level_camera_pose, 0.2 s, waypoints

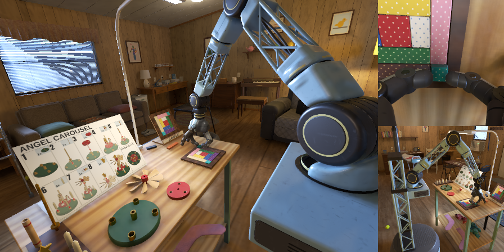R 32 466 913, -4 100 3, -82 -5 56, 17, tips 0 -23 158, 30 106 171, 0 17 160, -30 105 171. Base. Camera 493, -2 35 94, 100 7 0
R508616478496600503418495556017t500500500i500500500m500500500r500500500 B500500500

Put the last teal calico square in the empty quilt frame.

R508617478496600503418495556003t500502499m500497498r500501500
